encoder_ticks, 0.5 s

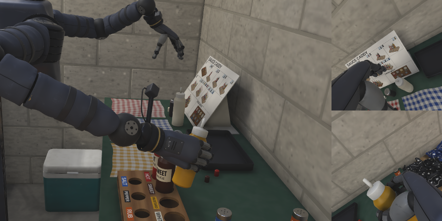R joints 80 115 -109 113 -129 -6 -73, 425 -511 224, 66 61 -43, 66 -75 -6, 39, tips 15 16 124, 21 69 125, 4 70 125, -13 71 122, -29 70 109. L joints 78 37 -59 106 54 -97 57, 577 143 318, 0 0 -100, -100 0 0, 96, tips 15 12 123, 21 -106 124, 4 -106 125, -13 -107 122, -28 -104 102. Torso joints 788. Base. Camera 33 -1267 605, 35 88 -33, 94 -34 9
2961,3360,811,3338,578,1984,1217,39,15,16,124,21,69,125,4,70,125,-13,71,122,-29,70,109,2941,2465,1371,3255,2657,945,2693,96,15,12,123,21,-106,124,4,-106,125,-13,-107,122,-28,-104,102,788,0,0,2048

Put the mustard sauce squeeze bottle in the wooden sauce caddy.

2955,3307,681,3222,572,1643,1221,24,15,45,117,20,55,121,4,60,122,-12,67,121,-28,67,109,2941,2465,1371,3255,2657,946,2693,96,15,12,123,21,-106,124,4,-106,125,-13,-107,122,-28,-104,102,788,0,0,2048
